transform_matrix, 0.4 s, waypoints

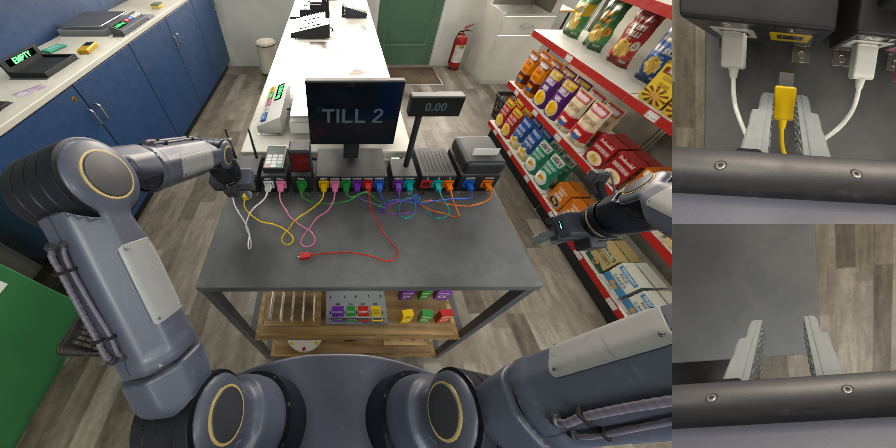R 392 -490 1011, 34 1 -94, 1 -100 0, 33. L 620 281 929, 34 0 -94, 0 -100 0, 17. Base. Head 0 52. Camera 48 -1 1507, 62 0 -79, 0 -100 0
right matrix: 0.941 0.006 0.338 0.392 0.004 -1.000 0.006 -0.490 0.338 -0.004 -0.941 1.011; gripper: 0.033
left matrix: 0.940 0.004 0.341 0.620 0.004 -1.000 0.001 0.281 0.341 0.000 -0.940 0.929; gripper: 0.017
base: 0.000 0.000 0.000
head: -0.002 0.902

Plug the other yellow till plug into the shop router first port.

right matrix: 0.941 0.006 0.338 0.392 0.004 -1.000 0.006 -0.490 0.338 -0.005 -0.941 1.010
left matrix: 0.933 0.004 0.360 0.631 0.003 -1.000 0.002 0.280 0.360 0.000 -0.933 0.928; gripper: 0.000
head: -0.003 0.899
